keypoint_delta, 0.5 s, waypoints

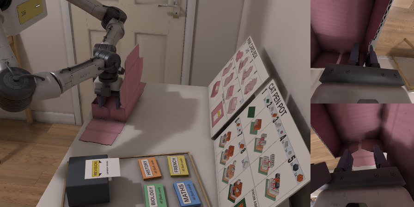R -155 596 1007, 1 100 0, 98 -1 -17, 56. L -190 626 1158, 0 100 0, -98 0 18, 20. Base. Camera 1473, 1 51 86, 100 -3 0

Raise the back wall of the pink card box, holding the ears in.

R496508501493499500502501499 L502461515505499495497499504 B500500500
